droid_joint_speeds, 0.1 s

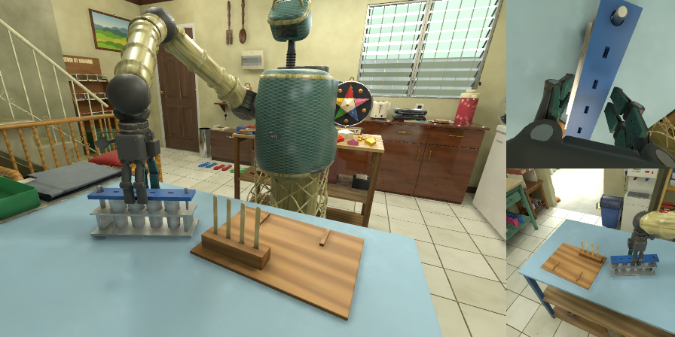R joints 129 16 37 88 -44 -60 103, 828 -86 109, 0 0 -100, -89 -46 0, 64. Torso joints 518. Camera 1193 415 363, -84 -44 -32, -47 88 1

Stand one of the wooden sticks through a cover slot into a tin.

[0.04, -0.01, 0.01, -0.01, 0.03, -0.04, -0.01, 0.43, 0.001]
